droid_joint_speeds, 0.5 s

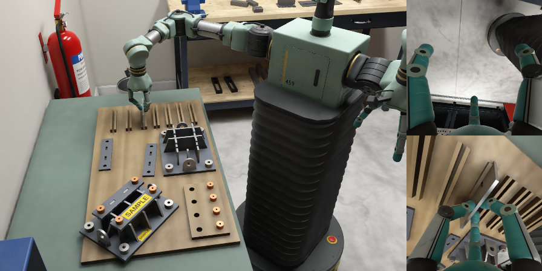R joints 94 85 -98 101 -123 104 23, 378 -532 925, 0 0 -100, -76 65 0, 11, tips 0 -6 146, 14 10 147, -14 10 148. L joints 142 67 -105 114 -115 145 -97, 334 359 1186, 0 0 -100, 0 -100 0, 142, tips 0 82 147, 71 -41 147, -71 -41 147. Torso joints 355. Base. Camera 1209 509 1753, -61 -53 -60, -65 76 -1

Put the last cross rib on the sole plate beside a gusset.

[0.38, -0.15, -0.06, 0.12, -0.06, 0.44, 0.43, 1.00, 0.000, 0.000, 0.000, 0.000, 0.000, 0.000, 0.000, 0.000, 0.000, -0.01, 0.00, 0.01, 0.00, -0.01, 0.01, -0.01, 0.00, 0.000, 0.000, 0.000, 0.000, 0.000, 0.000, 0.000, 0.000, 0.000, 0.000, 0.000, 0.000, 0.000]
